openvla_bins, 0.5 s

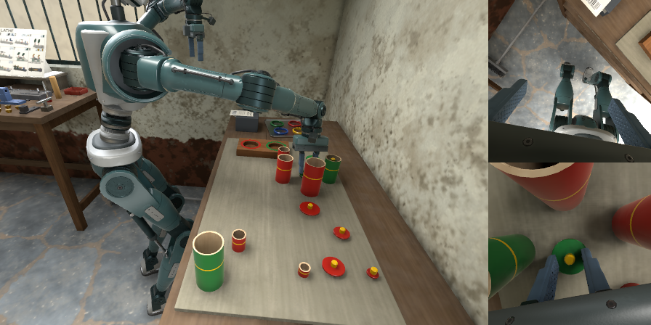R 222 26 886, -3 95 30, -100 -2 -4, 32. L -205 -455 1073, -4 86 51, 44 47 -76, 110. Base. Camera 1321, 4 -86 -51

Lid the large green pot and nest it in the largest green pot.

128 128 128 128 128 128 0 128 128 128 128 128 128 255 128 128 128
